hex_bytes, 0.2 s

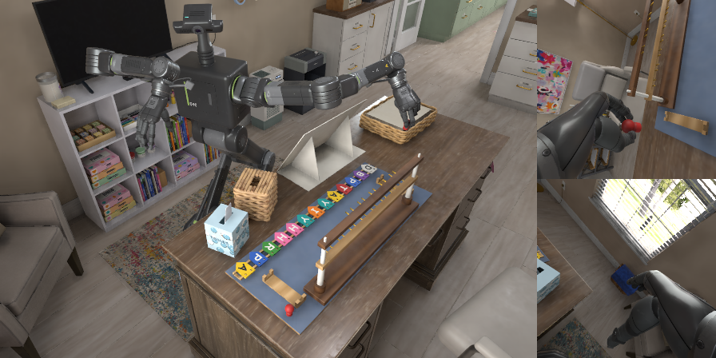R -371 689 1102, 0 100 0, -43 0 -90, 96, tips 15 -12 123, 21 106 124, 4 106 125, -13 107 122, -28 104 102. L 513 739 1276, 36 93 6, -12 -2 99, 20, tips 15 -30 124, 23 -64 126, 6 -66 125, -10 -42 56, -22 -42 51. Base. Camera 1838, -1 62 78, 100 1 0

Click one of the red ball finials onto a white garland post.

8008098038008008000008008008008008008008008008008008008008008008007EB56F7EB7C47BB815F36800800800800800800800800800800800800800800800800800800
